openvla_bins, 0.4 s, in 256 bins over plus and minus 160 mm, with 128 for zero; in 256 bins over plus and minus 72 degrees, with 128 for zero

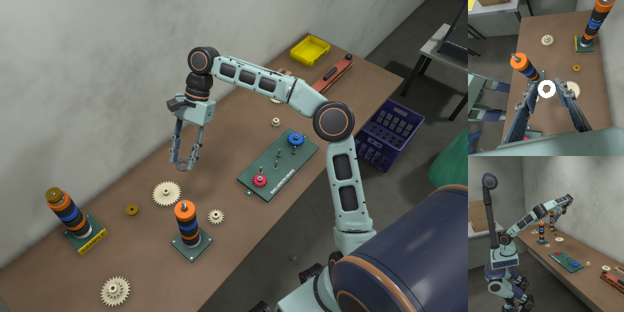R -144 8 992, -25 89 38, -90 -36 25, 43. Base. Camera 1071, 1 -59 -80

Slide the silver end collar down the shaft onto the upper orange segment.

139 169 66 128 116 112 58 128 128 128
